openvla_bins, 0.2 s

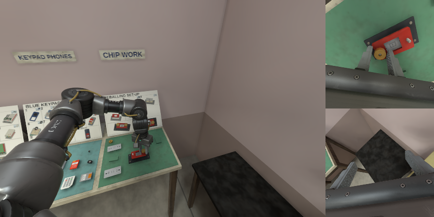R 555 209 272, 6 20 98, 96 25 -11, 110. L -113 250 694, 0 87 50, -92 -19 33, 33. Base. Camera 609, 0 -87 -50

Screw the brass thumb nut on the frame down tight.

128 128 128 128 128 128 255 128 128 128 128 169 152 39 128 128 128
